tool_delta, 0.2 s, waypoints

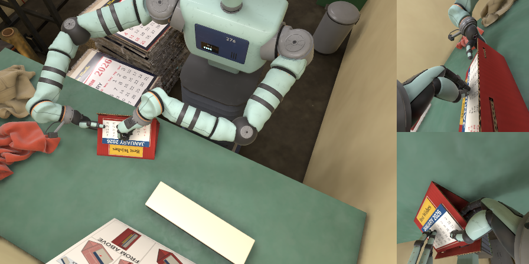R -318 851 429, 98 8 -16, -2 94 34, 27, tips 13 15 104, 20 56 104, 2 54 103. L -229 844 394, -14 99 -3, 88 14 45, 0, tips 11 -39 102, 18 -44 106, 3 -44 105. Base. Camera 904, 2 90 44, 100 -2 0

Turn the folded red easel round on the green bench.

R506495500503488510503t500501500i498504502m501505502 L500500501500500501501t501500500i500502499m500502499 B501501500
